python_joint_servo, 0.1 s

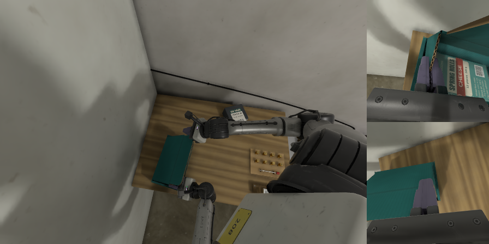R joints -16 49 -25 126 15 -44 25, 358 -254 283, 64 29 -71, 42 -91 0, 0. L joints -10 -9 -58 67 -83 -82 112, 265 -41 141, 82 42 -39, 49 -87 7, 2. Torso joints 674. Base. Head -49 66. Camera 199 -45 980, 27 -31 -91, -75 -66 0
right.servo_j([-0.281, 0.853, -0.434, 2.202, 0.262, -0.763, 0.444])
right.gripper.move(0.000)
left.servo_j([-0.180, -0.156, -1.004, 1.178, -1.443, -1.427, 1.963])
left.gripper.move(0.002)
torso.move(0.674)
base.move(0.000, 0.000, 0.000)
head.move(-0.851, 1.151)

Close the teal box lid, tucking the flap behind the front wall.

right.servo_j([-0.284, 0.711, -0.511, 2.284, 0.132, -0.951, 0.442])
left.servo_j([-0.181, -0.155, -1.004, 1.178, -1.442, -1.427, 1.967])
left.gripper.move(0.000)
